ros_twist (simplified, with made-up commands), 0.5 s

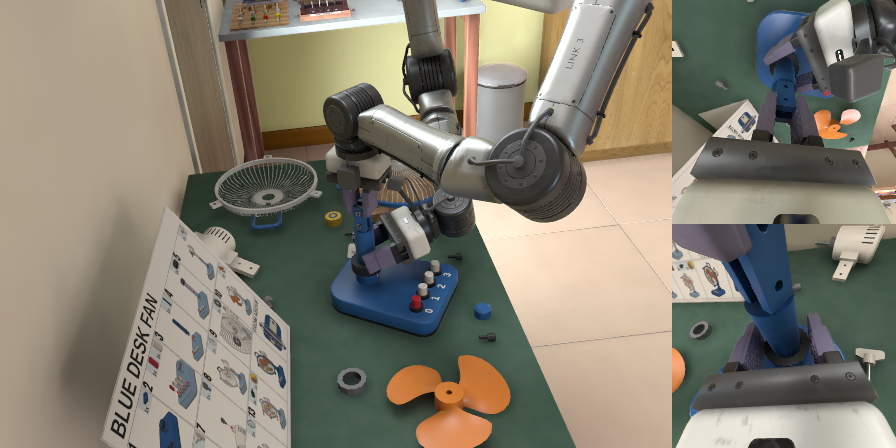R 319 -29 89, 90 -35 -26, -36 -93 1, 54. L 321 -29 192, -1 -1 -100, -46 89 0, 21. Base. Camera 897 770 812, -45 -70 -55, -80 59 -9

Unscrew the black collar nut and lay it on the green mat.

right_twist: {linear: {x: 0.001, y: -0.001, z: 0.000}, angular: {x: 0.00, y: -0.01, z: 1.64}}
right_gripper: {position: 0.045}
left_twist: {linear: {x: 0.000, y: 0.000, z: 0.000}, angular: {x: 0.00, y: 0.00, z: 0.00}}
left_gripper: {position: 0.000}
cmd_vel: {linear: {x: 0.000, y: 0.000}, angular: {z: 0.000}}
